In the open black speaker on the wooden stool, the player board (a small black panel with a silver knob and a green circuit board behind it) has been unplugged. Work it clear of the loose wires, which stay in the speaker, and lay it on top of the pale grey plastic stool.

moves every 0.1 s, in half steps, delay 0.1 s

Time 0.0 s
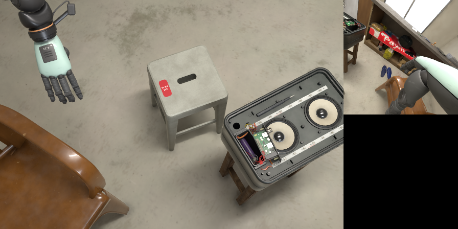C568 R424714364500600500531500405096t515488623i526605624m505606625r484606622l460602603e417682455

hold
B503504506
B510515521
B517527538
B522534549
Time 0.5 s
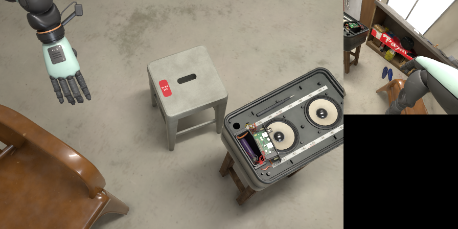C568 R433714362500600500535500406096t515488623i526605624m505606625r484606622l460602603e421682454

B522534548
B517527538
B507514520
hold
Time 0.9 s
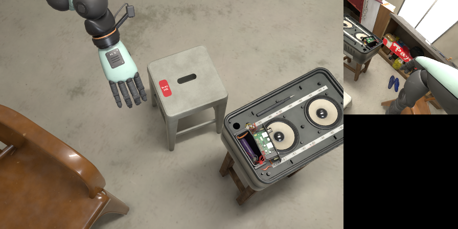C568 R466714360500600500547500412096t515488623i526605624m505606625r484606622l460602603e442682450

hold
hold
hold
hold
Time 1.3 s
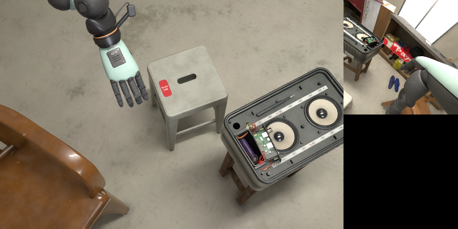C568 R465714361500600500547500412096t515488623i526605624m505606625r484606622l460602603e442682450

hold
hold
R517496496496492501500t500502501i500498501m500498500r500498500l500498501
R539490490492484502500t500505501i499495501m500494500r501494500l501496502
R557486488488478501500t500509501i499491501m500491500r501491500l501494503
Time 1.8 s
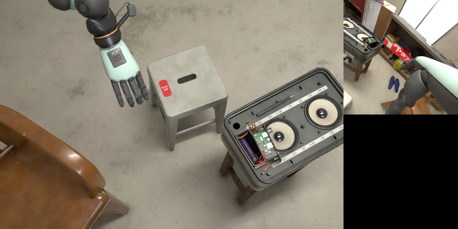C568 R466714360500600499549499413096t515488623i526605625m505606625r484606622l460602603e443682450

R566482485486474501500t500510501i499490500m500489500r501490500l501494503
R573482486484470502500t500511500i499490500m500489500r501490500l501494503
R576480481482468501500t500511500i499490500m500489500r501490500l502493503
R576480483484468500500t500511500i499490500m500489500r501489500l502492502
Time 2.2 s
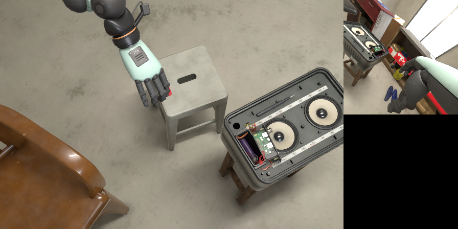C568 R481710357499599488565492424078t515500625i525593626m505594625r485594622l462594607e446682448

R576480483484468502500t500511500i499490500m500489500r501489500l502491501
R578480480482468502500t500511500i499489500m500489500r501489500l502490500
R578482482482468501500t500510500i499489500m500489500r501489500l502490500
R576482483484468500500t500509500i499489500m500489500r501489500l502490500
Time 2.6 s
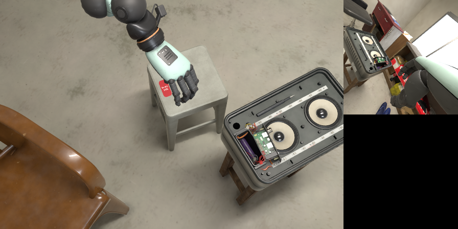C568 R498706352502597476582484444051t515514625i523580626m505580625r486580622l464583609e451680444

R574480481484470500500t500509500i499489500m500489500r501489500l502490500
R576480481482470502500t500510500i499494500m500495500r500495500l502490500
R576480483482468502500t500503500i500495500m500495500r500495500l501495500
R576480481484468500500t500504500m500498500l501496500
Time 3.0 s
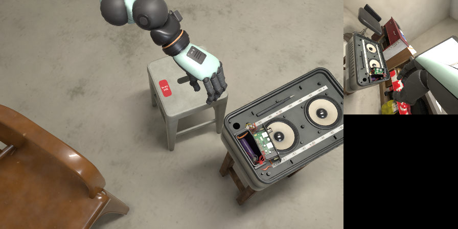C568 R515701348508593464593480468027t515525625i522567626m505567625r487567622l467570609e456676437

R573480479484468500500t500507498i500495499m500497499r500498500
R576482481484468502500t500501500i500500499m500499500l500499500
R576482481484468502500t499500500i500501500
R576480481482468501500
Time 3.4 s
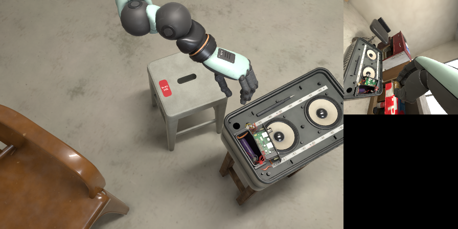C568 R533697343517588456598479495018t515531624i522563625m505564625r488565622l468566609e462670428

R574480481482468501500
R570482482484470502500
R564484484486474501500
R552486487490478501500t501500500
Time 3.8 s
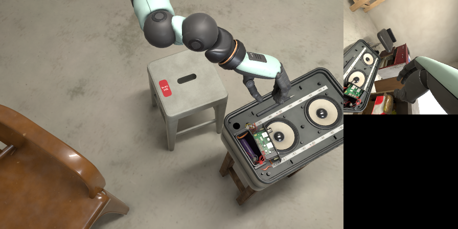C568 R549693339527582450596481521021t514529624i522565626m505564625r488565622l468566609e470660418

R537490491492482500500
R519494493
R506500500498498500500
hold
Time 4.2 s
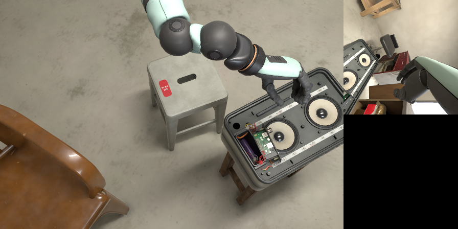C568 R558690336533579449592483534021t515529624i522565626m505564625r488565622l468566609e475651412

hold
hold
hold
R500502500
R500510500e500508498
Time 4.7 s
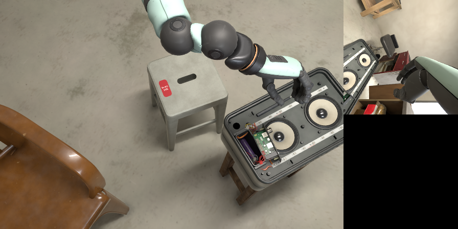C568 R558690336533579448592484534021t515529624i522565626m505564625r488565622l468566609e475651412

R500522500e500522498
R500532500e500534498
R500540500e500540500
R500548500e500540500
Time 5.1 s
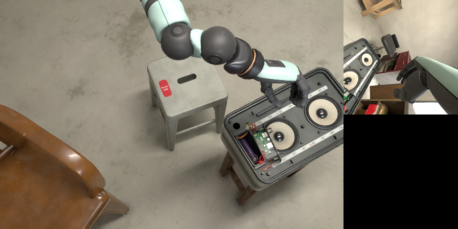C568 R558696336533579448592484534021t515529624i522565626m505564625r488565622l468566609e475656412

R500548500e500540500
R500542500e500540500
R500538500e500540500
R500540500e500540500
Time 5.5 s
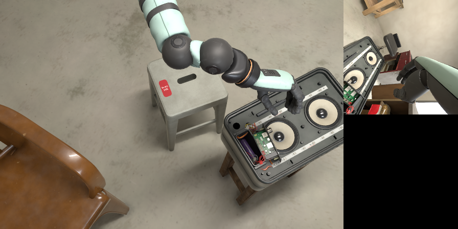C568 R559706336533579448592484534021t515529624i522565626m505564625r488565622l468566609e475665412

R500542500e500540500
R500538500e500540500
R500538500e500540500
R500538500e500540500
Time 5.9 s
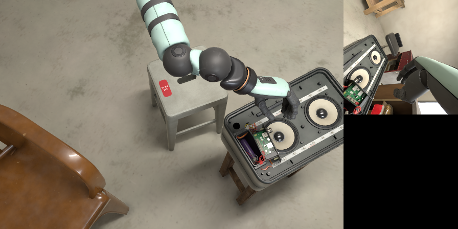C568 R559715336533579448592484534021t515529624i522565626m505564625r488565622l468566609e475674412

R500540500e500540500
R500540500e500540500
R500538500e500540500
R500540500e500540500
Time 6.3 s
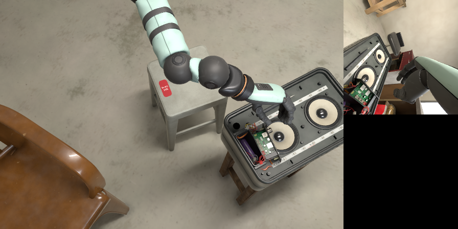C568 R558724336533579448592484534021t515529624i522565626m505564625r488565622l468566609e475683412

R500540500e500540500
R500540500e500540500
R500540500e500540500
R500538500e500540500
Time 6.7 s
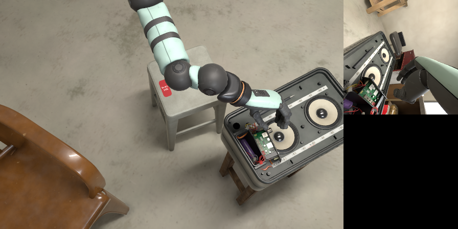C568 R558733336533579448592484534021t515529624i522565626m505564625r488565622l468566609e475692412

R500530500e500538498
R500518500e500530498
R500508500
hold
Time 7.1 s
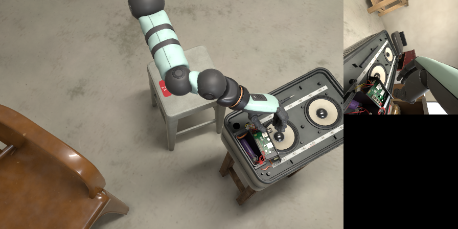C568 R558739336533579448592484534021t515529624i522565626m505564625r488565622l468566609e475700412

hold
hold
hold
R505518495
R510534491
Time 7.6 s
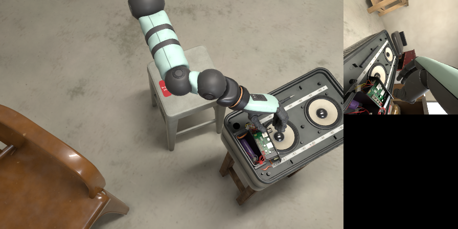C568 R558739336533579448592484534021t515529624i522565626m505564625r488565622l468566609e475700412

R512544491498500500500
R512544491
R510538491
R508528492
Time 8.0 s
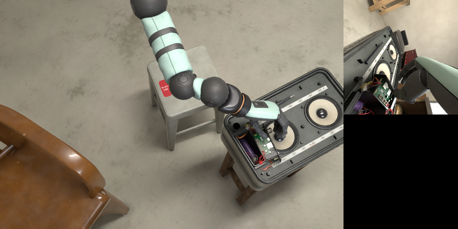C568 R561748334533579448592484535021t515529624i522565626m505564625r488565622l468566609e477697410

R505522495
R504518499t500501500i500498500m500498500r500498500l500499500
R504516499t500505500i499494500m500495500r500494500l501495500
R503512497m500495500
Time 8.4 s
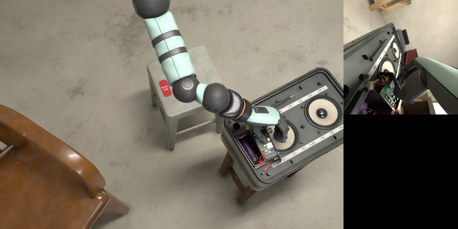C568 R562753333533579448593484534021t515529624i522565626m505564625r488565622l468566609e479693408

R501506498t500504500i499494500m500495500r501494500l501495500
Rt500504500i499494500m500494500r501494500l501495500
Rt500504500i499494500m500495500r501494500l501495500
Rt501504500i499493500m500494500r501494500l501495500
